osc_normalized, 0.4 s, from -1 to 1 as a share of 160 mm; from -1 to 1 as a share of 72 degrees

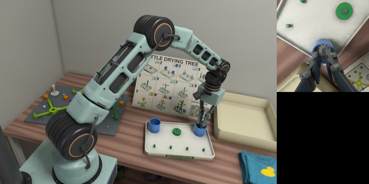R 469 -385 95, -1 -1 -100, 48 88 -1, 12. Base. Camera -325 -262 747, 80 19 -57, 27 -96 5

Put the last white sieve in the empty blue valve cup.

[-0.001, -0.002, -0.001, 0.000, 0.000, 0.000, 0.62, 0.000, 0.000, 0.000]
